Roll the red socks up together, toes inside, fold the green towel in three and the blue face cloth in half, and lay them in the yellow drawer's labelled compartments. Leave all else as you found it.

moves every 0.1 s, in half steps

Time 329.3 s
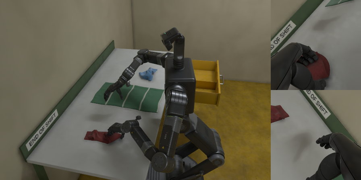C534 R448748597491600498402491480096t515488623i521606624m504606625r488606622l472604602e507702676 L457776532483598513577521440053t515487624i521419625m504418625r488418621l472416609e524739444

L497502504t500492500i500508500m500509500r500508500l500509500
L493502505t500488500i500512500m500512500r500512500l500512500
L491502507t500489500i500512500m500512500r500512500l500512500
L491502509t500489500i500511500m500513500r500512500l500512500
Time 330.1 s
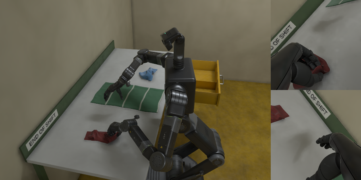C534 R448748597491600498402491480096t515488623i521606624m504606625r488606622l472604602e507702676 L454776535483598513577522440014t515468625i521439625m504438626r487438622l473437609e521741447

Lt500494499l500505500
L498502502i500505500m500505500r500506500l500505500
Li500506500m500501500r500506500l500505500
L500504498t499494500i500506500r500506499l500505500
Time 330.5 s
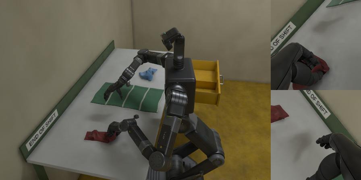C534 R448748597491600498402491480096t515488623i521606624m504606625r488606622l472604602e507702676 L453776535483598513577522440007t516466625i521444626m504442626r487444623l472444609e520742447

L500506498t499498499i500507499r500507499l500505500
Lt499498499i500508498r501508499l500505500
L500504498t500488497i499507498m500504499r501506499
Lt501479493i499509496m501506498r501505498
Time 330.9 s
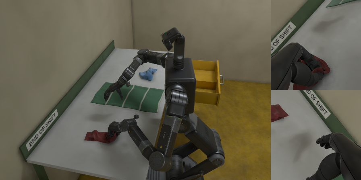C534 R448748597491600498402491480096t515488623i521606624m504606625r488606622l472604602e507702676 L453776535483598513577522440006t516467625i522449626m504443625r487448623l472450609e520742447

Lt502472490i498512495m501507497r501506497
L500506498
Lr501504498
hold
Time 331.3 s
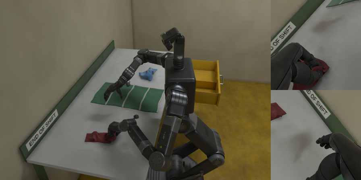C534 R448748597491600498402491480096t515488623i521606624m504606625r488606622l472604602e507702676 L453776535483598513577522440002t516464625i521448626m504445625r488450622l472451609e520742447

hold
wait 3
L496500499497496493500
L488492500494494489500
L477480504489490482500
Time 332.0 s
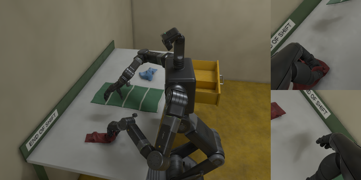C534 R448748597491600498402491480096t515488623i521606624m504606625r488606622l472604602e507703676 L451775535487599510580516442002t516464625i521447626m504445625r488451621l472451609e518742449

L467470507483488477500m500505498
L460464510482484473500
L460464510482484473500
L456470509484482471500i499515494m500505498
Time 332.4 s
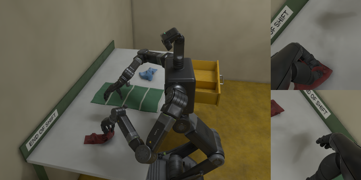C534 R448748597491600498402491480096t515488623i521606624m504606625r488606622l472604602e507702676 L444768537506600497587493451001t516463625i521448626m504446625r488452621l472451609e503741459

L454480511484480471500
L450486510486478472500
L450492510486478472500
L448496508488480472500t502475490
